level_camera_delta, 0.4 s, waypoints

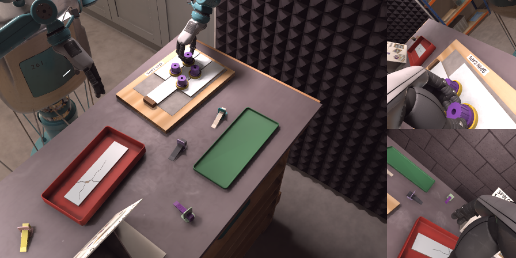R -333 880 871, 0 100 0, 69 0 -72, 96, tips 15 -12 123, 21 106 124, 4 106 125. L -55 1063 1174, 1 100 0, 64 -1 77, 21, tips 15 -29 124, 24 -65 125, 6 -65 125. Base. Camera 1130, -3 79 62, 100 3 0

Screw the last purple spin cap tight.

R500500500500500500500 L500500499500600502485t500485496i499508498m500507498 B500500500
